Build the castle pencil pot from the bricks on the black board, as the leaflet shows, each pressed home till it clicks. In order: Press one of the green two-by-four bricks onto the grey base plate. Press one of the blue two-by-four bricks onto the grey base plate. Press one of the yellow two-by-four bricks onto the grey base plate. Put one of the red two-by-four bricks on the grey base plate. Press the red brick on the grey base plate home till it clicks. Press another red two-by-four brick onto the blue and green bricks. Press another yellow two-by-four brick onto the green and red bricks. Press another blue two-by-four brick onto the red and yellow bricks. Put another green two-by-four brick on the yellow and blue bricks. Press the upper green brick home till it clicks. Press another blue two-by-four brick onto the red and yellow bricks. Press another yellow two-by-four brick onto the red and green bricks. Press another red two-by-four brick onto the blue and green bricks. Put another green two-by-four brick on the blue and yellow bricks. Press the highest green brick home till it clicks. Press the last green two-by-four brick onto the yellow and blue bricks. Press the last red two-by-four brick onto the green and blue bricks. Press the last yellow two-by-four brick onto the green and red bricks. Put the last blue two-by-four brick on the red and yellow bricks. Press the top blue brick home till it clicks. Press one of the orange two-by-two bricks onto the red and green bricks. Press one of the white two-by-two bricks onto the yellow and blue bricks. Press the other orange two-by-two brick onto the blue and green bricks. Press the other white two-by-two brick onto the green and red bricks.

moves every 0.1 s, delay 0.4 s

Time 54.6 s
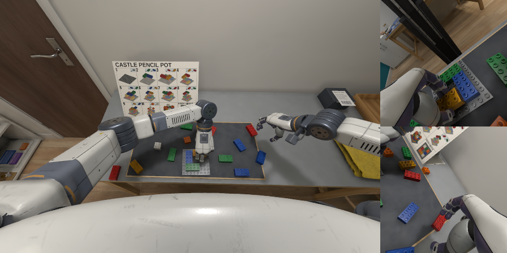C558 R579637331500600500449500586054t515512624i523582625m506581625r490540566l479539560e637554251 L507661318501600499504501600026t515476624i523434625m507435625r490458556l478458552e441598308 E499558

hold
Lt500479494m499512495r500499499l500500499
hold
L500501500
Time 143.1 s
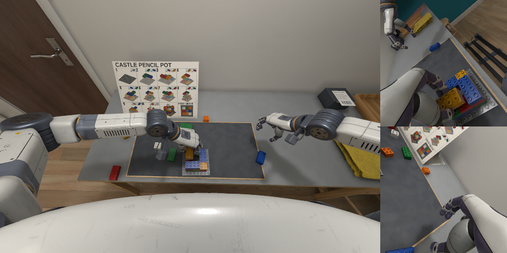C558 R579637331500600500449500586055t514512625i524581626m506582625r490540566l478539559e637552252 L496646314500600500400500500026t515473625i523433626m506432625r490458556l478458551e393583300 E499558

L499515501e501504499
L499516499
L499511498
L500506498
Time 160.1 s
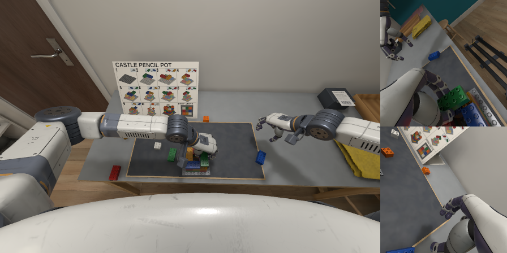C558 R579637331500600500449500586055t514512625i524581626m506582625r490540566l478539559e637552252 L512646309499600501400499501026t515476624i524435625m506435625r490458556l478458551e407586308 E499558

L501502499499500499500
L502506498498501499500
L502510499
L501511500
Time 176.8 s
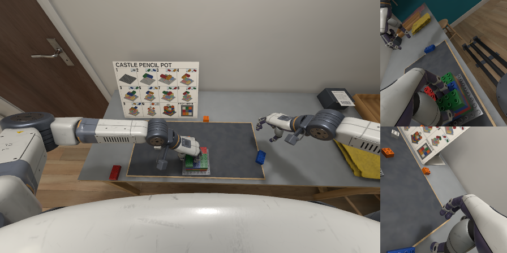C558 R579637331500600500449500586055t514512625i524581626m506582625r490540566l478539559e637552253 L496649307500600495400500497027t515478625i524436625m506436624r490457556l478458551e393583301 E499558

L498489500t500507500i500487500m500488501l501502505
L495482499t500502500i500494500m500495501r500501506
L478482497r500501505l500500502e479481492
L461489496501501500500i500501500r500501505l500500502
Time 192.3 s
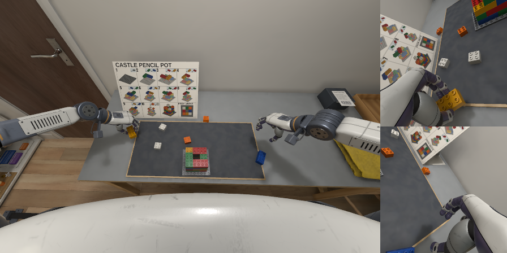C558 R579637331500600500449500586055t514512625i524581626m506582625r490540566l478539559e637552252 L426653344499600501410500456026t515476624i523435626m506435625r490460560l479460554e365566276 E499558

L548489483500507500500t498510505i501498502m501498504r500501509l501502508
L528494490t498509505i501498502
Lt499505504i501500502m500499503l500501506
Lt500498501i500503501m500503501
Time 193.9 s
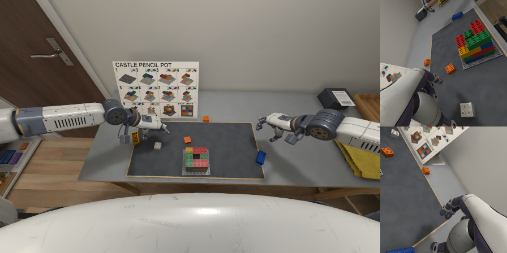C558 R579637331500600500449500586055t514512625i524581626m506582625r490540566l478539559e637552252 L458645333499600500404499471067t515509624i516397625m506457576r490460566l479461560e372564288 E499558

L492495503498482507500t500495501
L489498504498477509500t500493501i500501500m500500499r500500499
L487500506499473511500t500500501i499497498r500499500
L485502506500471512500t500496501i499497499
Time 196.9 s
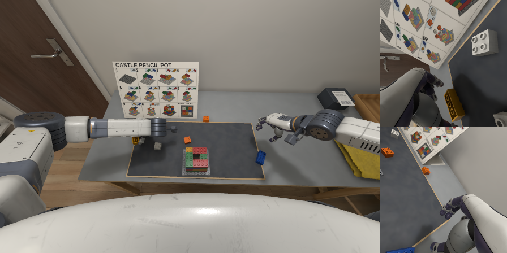C558 R579637330500600500449500586055t514512625i524581626m506582625r490540566l478539559e637552252 L431660342444580480534500406056t515503624i515406627m506456574r490460566l479461560e396585302 E499558

L499503500t500495500i500491498
Lt500495500
L499500500t500495500
Lt500496500
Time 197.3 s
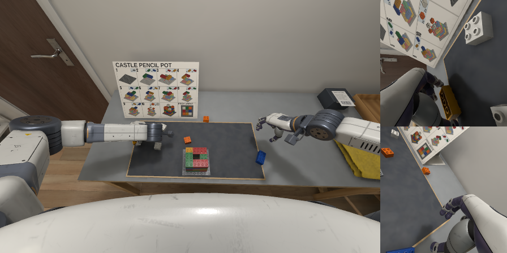C558 R579637331500600500449500586055t514512625i524581626m506582625r490540566l478539559e637552252 L427665341443580482530500405048t515494624i515407627m506456574r490460566l479461560e394586300 E499558

Lt500497500
Lt500497500
Lt500497500
L500499500t500502500i499500500
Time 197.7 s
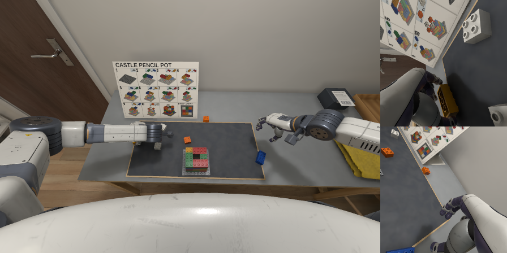C558 R579637331500600500449500586055t514512625i524581626m506582625r490540566l478539559e637552252 L427666341443580482530500405045t515488624i515399625m506456574r490460566l479461560e394586300 E499558

L500495500t500495500i500507502m500500499r500500499l500500499
L500491500501500499500t500498500i500503500m499500500r499500500l500500499
L500489500503500493500i500502500m499500500l501500500
L500489499505500486500t500499500i500499499l500500501e477487489
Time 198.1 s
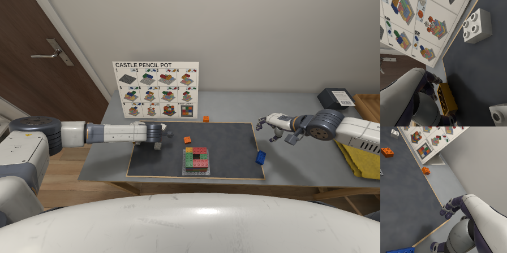C558 R579637331500600500449500586055t514512625i524581626m506582625r490540566l478539559e637552252 L427666341443580482530500405042t515485624i515399625m506456574r490460566l479461560e394586300 E499558

L500491498507500477500m501500500
L500493498509500471500i500496498
L500495497510500468500t500499500i500496498
L500497497510500468500t500498500i500491498
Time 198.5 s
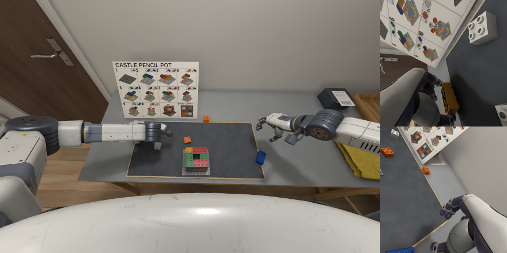C558 R579637330500600500449500586055t514512625i524581626m506582625r490540566l478539559e637552252 L427663341445582483530500405037t515483624i515405627m506457574r490460566l479461559e392585299 E499558

L500498497510500467500
L501499498510500467500t500495499i500502500m500500499r501500499l501500499e471487460
L501500498511500467500t501484497i500518503m500500497r501500497l501500497
L501502498511500467500t500499500i500500499m499500500r501500500l501500500
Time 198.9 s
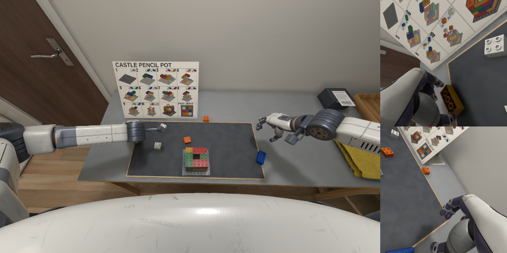C558 R579637331500600500449500586055t514512625i524581626m506582625r490540566l478539559e637552252 L428660341475597493530500405035t515482624i515407627m507457574r490460566l478461560e378579289 E499558

L500504498511500466500t500502501r500500501l500500501
L501504498510500467500t500504502i500489497m500500502
L501505497509500471500i500494498
L501505498508500475500t500498500i500495498
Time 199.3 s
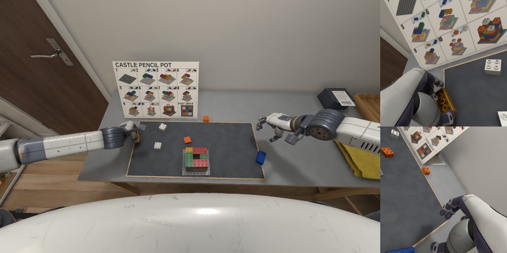C558 R579637331500600500449500586055t514512625i524581626m506582625r490540566l478539559e637552252 L430660341518598506530500405026t515475623i515411628m507456573r490460565l479461559e367575274 E499558

L501506498507500478500t500496500i500493498e505529468
L501508498505500482500i500491498e511536466
L502511499504500486500
L499512499503500491500t500497500
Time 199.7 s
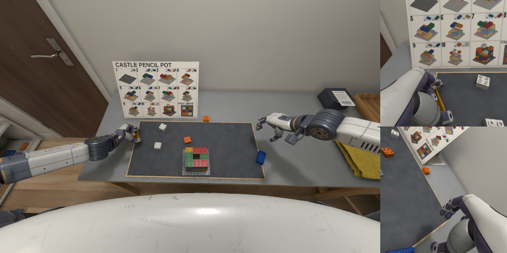C558 R579637331500600500449500586055t514512625i524581626m506582625r490540566l478539559e637552252 L432660341556581518530501405029t515476625i515407627m506457574r490460566l479461560e363577261 E499558

L498511499
L498510498t500497500
L502508500499500499500
L505507500t500498500
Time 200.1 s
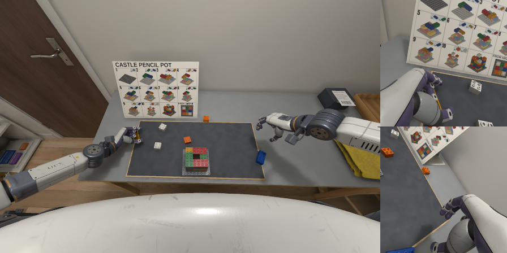C558 R579637331500600500449500586055t514512625i524581626m506582625r490540566l478539559e637552252 L434662340574564523529500404029t516472625i515400626m506457574r490460566l479461560e366590248 E499558

hold
hold
Lt500495498i500508502m500500499r500499500l500500499
Lt501485494i500520503m500500497r500499498l500500497
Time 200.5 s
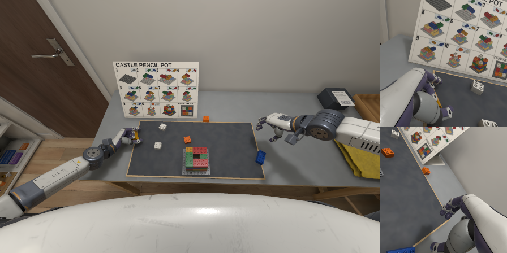C558 R579637331500600500449500586055t514512625i524581626m506582625r490540566l478539559e637552253 L432664341575561525530502405027t516469625i515399625m506457574r490460565l479461560e370596243 E499558

Lt502476489i501530502m500500497r500500497l501500497
Lt502482492m500500497r500500497l501499497
Lt501486496i501515498m500500497r500500497l501499498
Lt500475495i503522488m500500497r500500497l501500498
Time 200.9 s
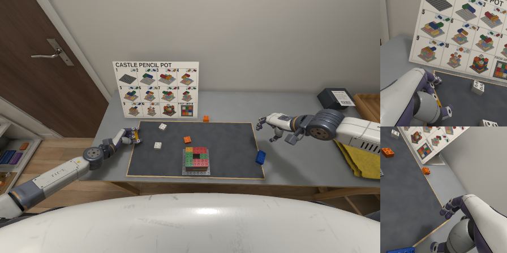C558 R579637331500600500449500586055t514512625i524581626m506582625r490540566l478539559e637552253 L432664341575562525530502405023t516467624i515401626m506456574r490460565l479461559e369595243 E499558

Lt499475494i502518488m500500497r500500497l500500498
Lt498475491i502515489m500500497r500500497l500500498
Lt495480489i501514493m500500497r500500497l500500498
Lt495493493i502512495m500500497r500500497l500499498
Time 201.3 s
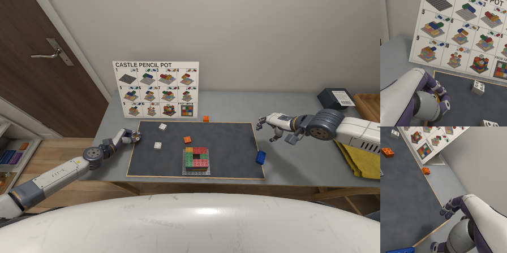C558 R579637331500600500449500586055t514512625i524581626m506582625r490540566l478539559e637552253 L431664341575562525530502405000t520452618i517436628m506456570r490459563l479460556e369595243 E499558

Lt495499496i501508497l500500498
Lt493514503i500498502m500500501r501500500l500500501
Lt493541508i498478505m500502504r500500502l501502503
Lt494556506i498465501m500500508r501503504l501501506
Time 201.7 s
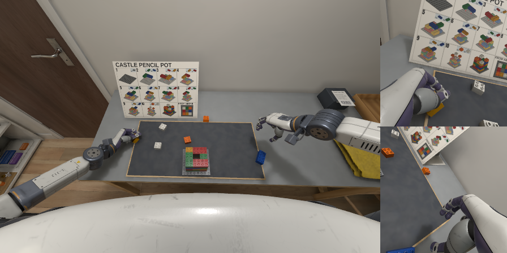C558 R579637331500600500449500586055t514512625i524581626m506582625r490540566l478539559e637552253 L431664341575562525531502405000t524440620i516438624m506456566r490458561l479460553e369595243 E499558

Lt496552501i500470498m500500506r500502504
Lt498531497m500499505r501502504
Lt499512498m500499504r501500504l500500502
Li500498500m500499505
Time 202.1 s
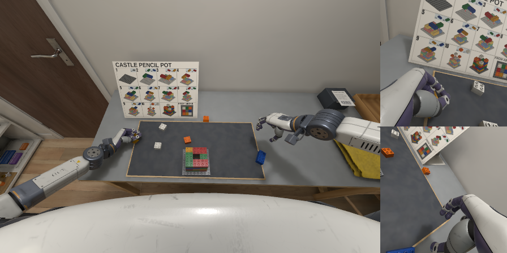C558 R579637331500600500449500586055t514512625i524581626m506582625r490540566l478539559e637552253 L432664341575562525530502405000t520455622i515430627m506457566r490458561l478460554e369595243 E499558

Lt500499500m499499505
Lr500499502
L505506501
L503505501i500501500
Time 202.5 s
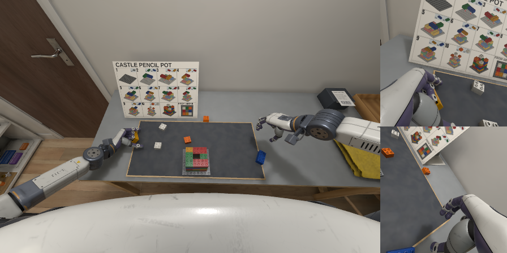C558 R579637331500600500449500586055t514512625i524581626m506582625r490540566l478539559e637552253 L432664341575562525530502405062t516506624i515401626m507457572r490461566l479461559e369595243 E499558

L501503501t500500501m500499503r500499501
L498499500m500499502
L493495499
L489489497r500499500
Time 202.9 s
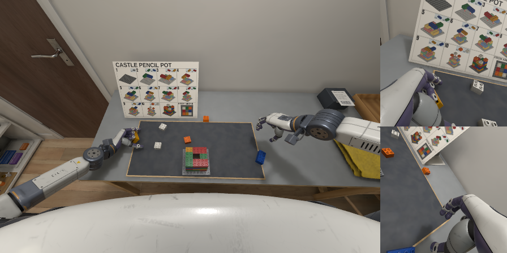C558 R579637331500600500449500586055t514512625i524581626m506582625r490540566l478539559e636552253 L432664340575562525531502405061t515505624i514400625m506457575r490460567l479461559e369595243 E499558

L488485497500500500500m501500499r500500499
L494485498499500504500m500501498e486475510
L501488501497500509500r500500499e482464527
L504492503496500514500r500500499e484461537
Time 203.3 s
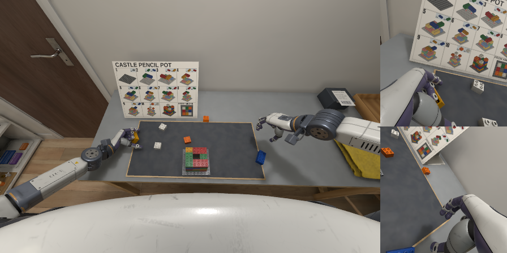C558 R579637330500600500449500586055t514512625i524581626m506582625r490540566l478539559e637552252 L431663339576561524530500405061t515505625i515402626m506456577r490460568l479461559e369594241 E499558

L504495502495500517500m500500499e489466535
L504496501494500518500e494475529
L507495501493500520500
L510495503492500524500
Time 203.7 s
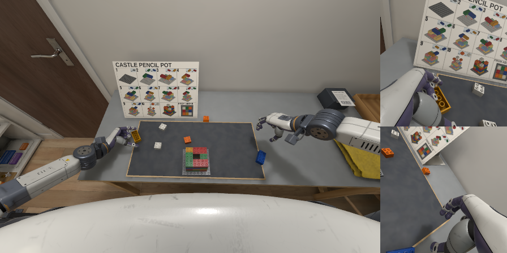C558 R579637331500600500449500586055t514512625i524581626m506582625r490540566l478539559e637552253 L428658339573565523530500405061t515505625i515402626m506457575r490460567l479461559e364586244 E499558

L513496504491500528500
L514497504489501531500
L515498504489501531500
L515499504490500531500
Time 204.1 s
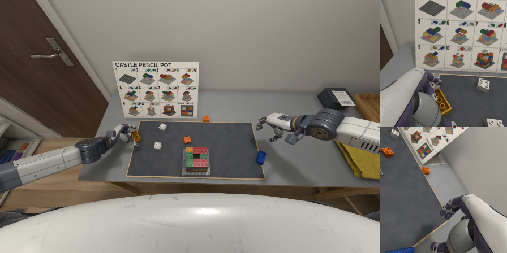C558 R579637331500600500449500586055t514512625i524581626m506582625r490540566l478539559e637552252 L429657339556581518531501405061t515505625i515402626m506457574r490460566l479461559e361576256 E499558

L514500504491500530500e533519547
L514501505491500531500e538518549
L514502506491500530500e543517547
L516504505490500530500e549516547
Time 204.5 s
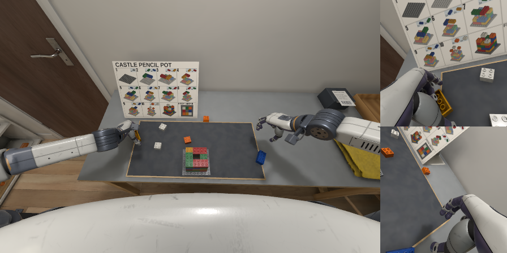C558 R579637330500600500449500586055t514512625i524581626m506582625r490540566l478539559e637551252 L433656340521597507530500405061t515505625i515402626m506457574r490460566l479461559e366578269 E499558

L514505505491500529500e550511544
L512506505492500527500
L509507504494500522500
L507507502495500516500
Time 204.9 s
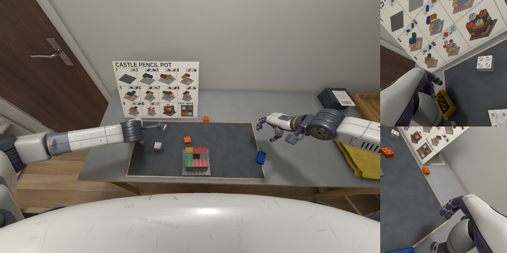C558 R579637331500600500449500586055t514512625i524581626m506582625r490540566l478539559e637551252 L436656341482598495530500405061t515505625i515402626m506457574r490460566l479461559e379584286 E499558

L503505501497500509500
L501503501499500504500
hold
hold
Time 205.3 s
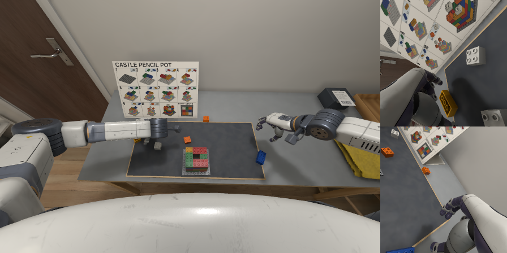C558 R579637330500600500449500586055t514512625i524581626m506582625r490540566l478539559e637551252 L439658342449585484530500404061t515505625i515402626m506457574r490460566l479461559e396588300 E499558

hold
Li501500500m500500501
Lt500502500i503497500m500499514
Lt500504499i506495499m499488534
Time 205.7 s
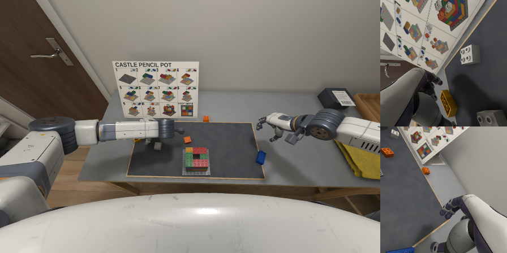C558 R579637331500600500449500586055t514512625i524581626m506582625r490540566l478539559e637551252 L440659342442580482530500404061t515505625i515402626m506457574r490460566l479461559e401590302 E499558

Lt500506499i507494499m499458546
Lt500505498i506496499m501445533
Lm502457514
Lt500502500m501475502
Lm500489500
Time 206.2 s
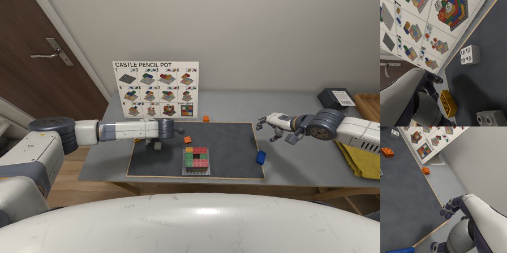C558 R579637331500600500449500586055t514512625i524581626m506582625r490540566l478539559e637551252 L440659342443580482530500404068t515508624i519399626m505451601r490460566l479461559e401590302 E499558

hold
hold
Lm500501500
Li497500500m499517499
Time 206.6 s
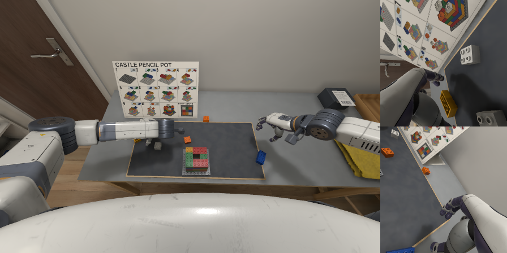C558 R579637331500600500449500586055t514512625i524581626m506582625r490540566l478539559e637551252 L440659342443580482530500404096t515513623i524394624m506397626r490460566l479461559e401590302 E499558

Li494500500m499548484
Li493500499m500557459
Li495500499m501538454
Li497500500m501513469
Lm501502488
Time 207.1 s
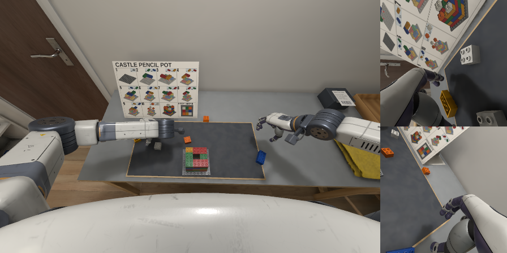C558 R579637331500600500449500586055t514512625i524581626m506582625r490540566l478539559e637551252 L440659342443580482530500404096t515513623i522394624m505407625r490460566l479461559e401590302 E499558

Lm500501496
Lt500497501i500501501
L496500501500497500500t500490502i500511502m500500499
L489501504500493500500i500511501
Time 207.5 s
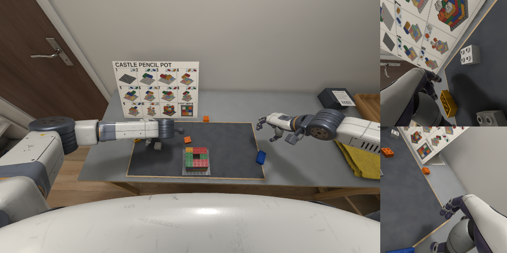C558 R579637331500600500449500586055t514512625i524581626m506582625r490540566l478539559e637551252 L440659342443580482530500404073t515513623i515394623m506456577r490460566l479461559e401590302 E499558

L483502507500489500500i500504500
L480503508500487500500t500497500
L480504508500488500500t500497500i500501500
L482504506500490501500t500488501i500512502m500500498r500500498l500499498
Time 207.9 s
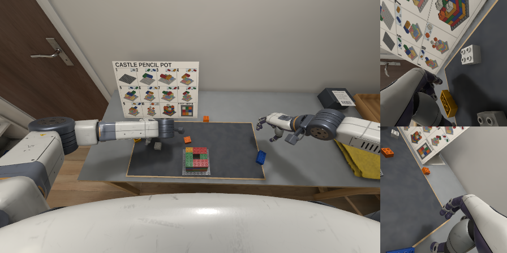C558 R579637331500600500449500586055t514512625i524581626m506582625r490540566l478539559e637551252 L439659343443580481532500405061t516506625i515403626m506457575r490460566l479461559e401590302 E499558

L486506503500493501500t500496501i500506501m500500499r500500499l501500500
L490509499t500489500i500512500m500500497r500500498l500500498e498500498
L492511496500499500500t500501499i500498499m500500501r500500501l500500501
L493511496t500493500i500505500m500500498r500500498l500500499
